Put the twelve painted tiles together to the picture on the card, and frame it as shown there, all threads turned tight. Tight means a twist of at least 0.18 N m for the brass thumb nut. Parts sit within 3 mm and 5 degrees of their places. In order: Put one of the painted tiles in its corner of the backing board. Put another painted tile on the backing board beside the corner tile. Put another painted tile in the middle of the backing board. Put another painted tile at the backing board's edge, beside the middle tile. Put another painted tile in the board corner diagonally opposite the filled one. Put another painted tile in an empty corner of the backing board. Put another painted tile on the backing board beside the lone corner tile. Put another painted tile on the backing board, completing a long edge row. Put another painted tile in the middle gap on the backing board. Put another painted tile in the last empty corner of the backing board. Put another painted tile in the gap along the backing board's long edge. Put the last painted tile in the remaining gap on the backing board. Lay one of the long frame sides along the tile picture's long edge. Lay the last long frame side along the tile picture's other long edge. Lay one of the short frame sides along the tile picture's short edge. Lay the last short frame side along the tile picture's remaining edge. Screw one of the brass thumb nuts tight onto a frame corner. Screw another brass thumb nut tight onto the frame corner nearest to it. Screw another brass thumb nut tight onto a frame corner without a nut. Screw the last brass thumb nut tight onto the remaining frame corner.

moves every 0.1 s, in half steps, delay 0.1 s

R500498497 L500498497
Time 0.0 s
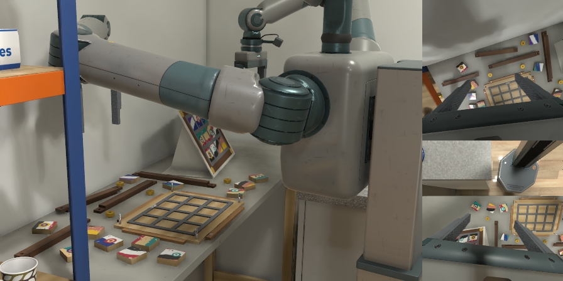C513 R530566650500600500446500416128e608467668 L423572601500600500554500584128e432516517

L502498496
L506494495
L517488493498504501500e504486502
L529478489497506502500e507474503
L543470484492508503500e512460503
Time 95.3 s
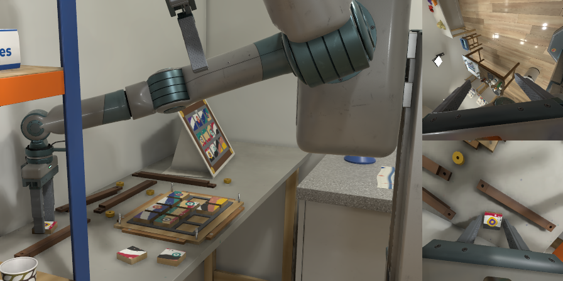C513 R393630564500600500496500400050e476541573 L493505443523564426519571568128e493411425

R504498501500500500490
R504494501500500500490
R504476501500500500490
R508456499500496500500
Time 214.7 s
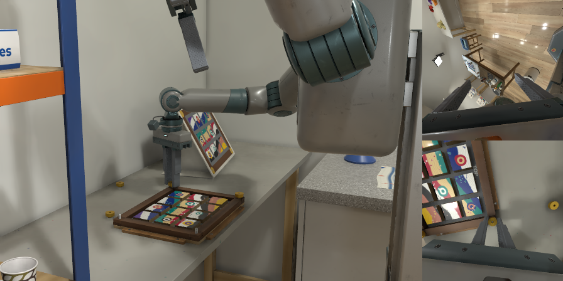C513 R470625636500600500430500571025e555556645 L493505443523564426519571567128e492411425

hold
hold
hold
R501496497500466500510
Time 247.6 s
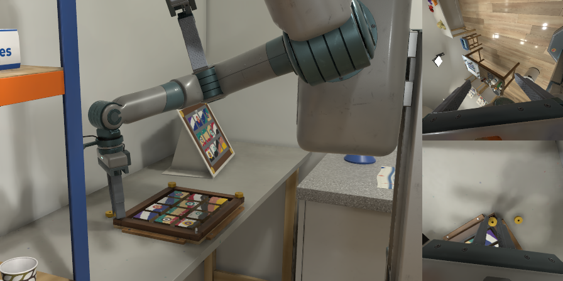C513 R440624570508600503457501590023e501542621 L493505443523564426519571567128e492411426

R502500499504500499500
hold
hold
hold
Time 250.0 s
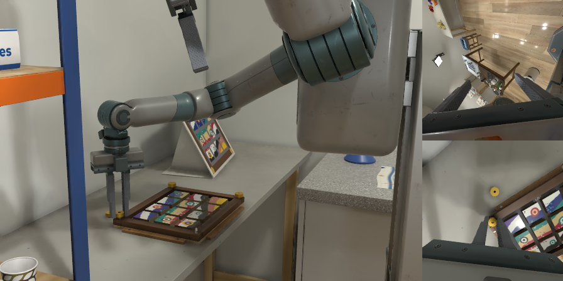C513 R440625571500600500595500531023e509554621 L493505443523564426519571567128e492411426

R499498498500662500500
R499498498500662500500e507538477
R499498496500662500500
R499498496500662500500
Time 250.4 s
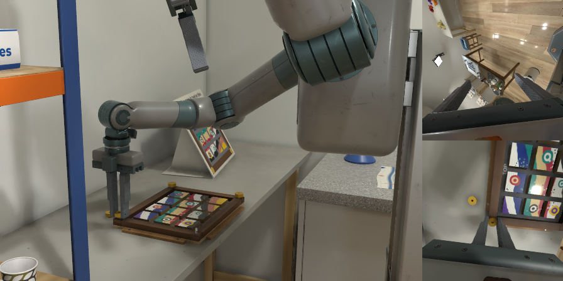C513 R441625571500600500584500446023e511561618 L493505443523564426519571567128e492411426

R499496496500662500500
R499496498500662500500
R497496499500662500500
R497496499500662500500
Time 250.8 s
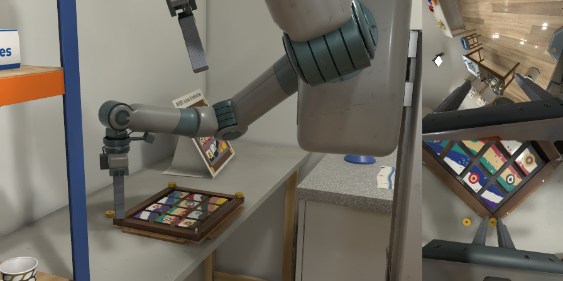C513 R441625570500600500512500401023e513568614 L493505443523564426519571567128e492411426

R497496499500662500500
R497496499501662502500
R497496499501662502500
R497496499501662502500
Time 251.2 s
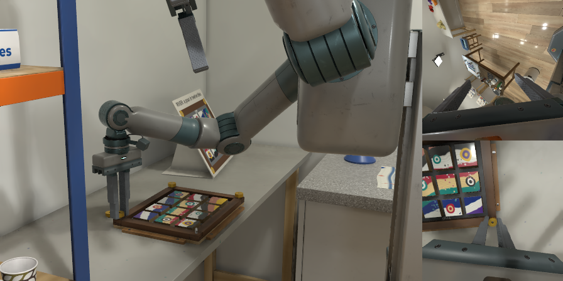C513 R441625570500600500430500428023e515576606 L493505443523564426519571568128e492411426

R498496501501660502500e507542439
R498496501501648502500e502520468
R498496501501622502500e496490506
R497496499501554502500e484454554
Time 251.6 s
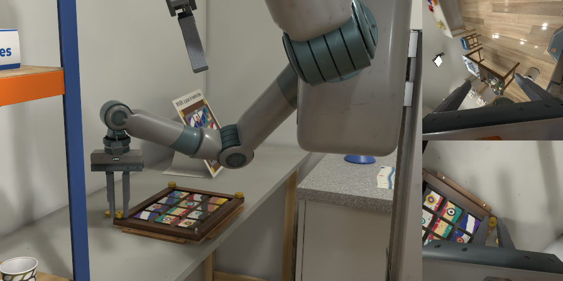C513 R440625570500600500400500496023e517583597 L493505443523564426519571568128e492411426

R498496501501478502510e476422586
R500496500500412500508e474416587
R500496500500372500500
R504498499500350500500
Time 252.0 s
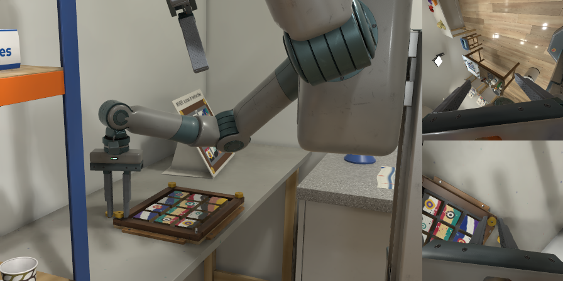C513 R440624570500600500400500495031e515575607 L493505443523564426519571567128e492411426

R504498499500342500500
R504498501500338500500e483444537
R504498501499338498500
R503498501499338498500
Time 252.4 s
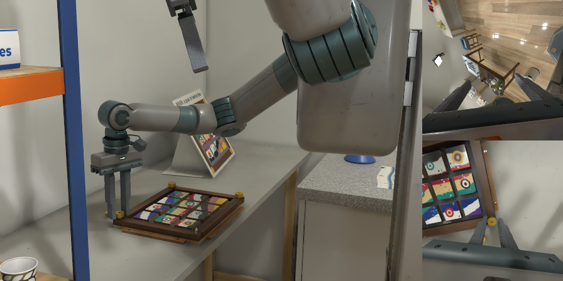C513 R440625570500600500439500421031e512566615 L493505443523564426519571567128e492411426

R502498499499338498500
R502498499500338500500
R502498499498340501500
R504498499498340501500
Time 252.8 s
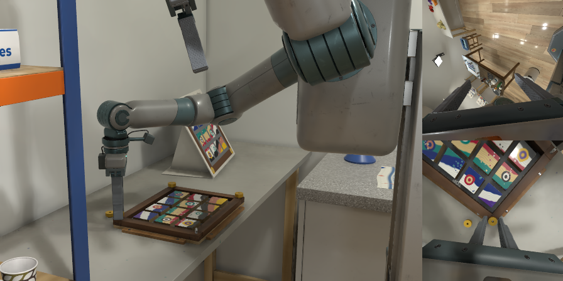C513 R440625570500600500523500403031e510558619 L493505443523564426519571567128e492411426

R502496499500338500500
R504498499500338500500e481456513
R502496499500338500500
R502498499500338500500
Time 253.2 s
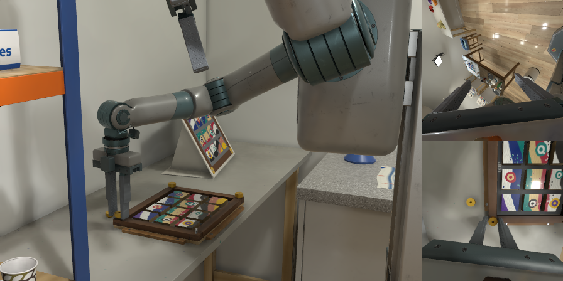C513 R440625570500600500590500456031e508552622 L493505443523564426519571567128e492411426

R502498499500338500500
R502498499500338500500
R502496499500338500500
R502498499500338500500
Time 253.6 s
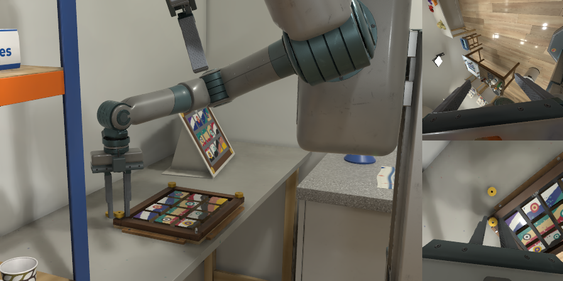C513 R440625570500600500591500542031e505546624 L493505443523564426519571567128e492411426

R502496499500340500500
R501498497500342500500
R501496497500344500500e486468503
R502498499500356500500
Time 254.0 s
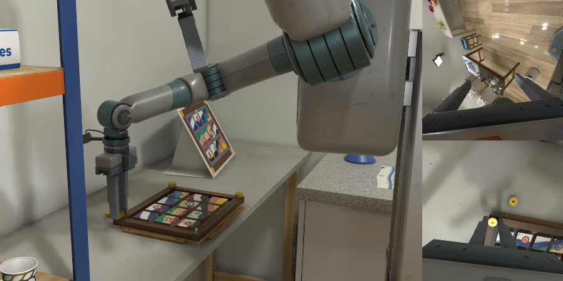C513 R440625571500600501526499597031e504541624 L493505443523564426519571567128e492411426

R502498499500372500500
R502498499500410500500
hold
R502498499500478500500
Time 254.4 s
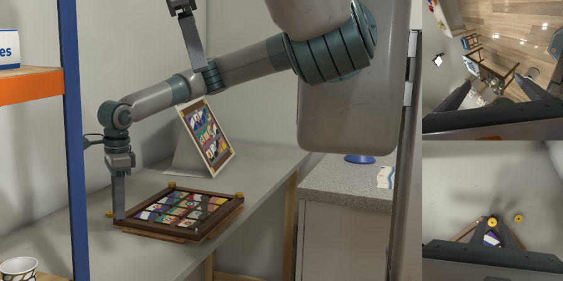C513 R440625571500600501462499593031e502537625 L493505443523564426519571567128e492411426

hold
hold
hold
R501498497500534500469
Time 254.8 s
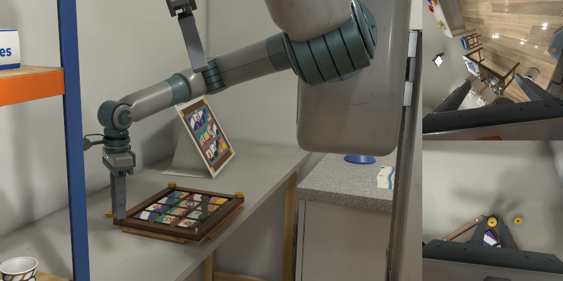C513 R440625571500600501457499590031e502537625 L493505443523564426519571567128e492411426

R501498497500572500500
R504498499500608500500
R502498499500632500500e504520494
R502498499500646500500
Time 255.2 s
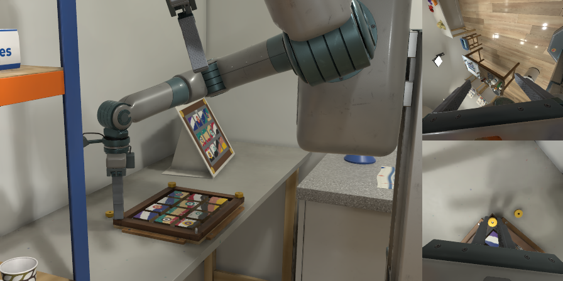C513 R440625570500600500494500600025e503538625 L493505443523564426519571567128e492411426

R502498499500656500500
R502498499500660500500
R501498497500662500500
R501498497500662500500
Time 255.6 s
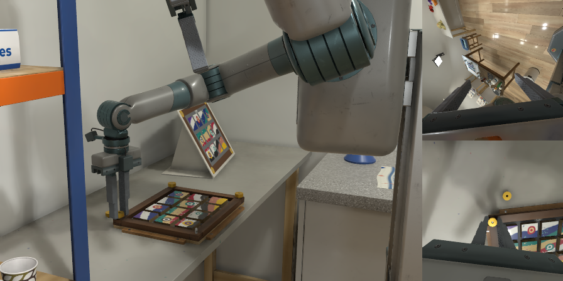C513 R440625571500600500571499570025e504542624 L493505443523564426519571567128e492411426

R501498497500662500500
R501498497500662500500e509532489
R501498496500662500500
R501498496500662500500
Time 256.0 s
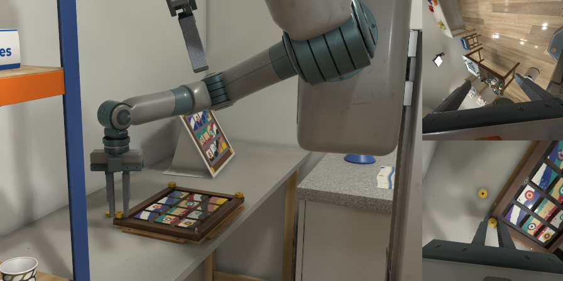C513 R440625571501600500599499489025e506548623 L493505443523564426519571567128e492411426

R499498496500662500500
R499498496500662500500
R499498496501662502500
R497498497501662502500e511538482
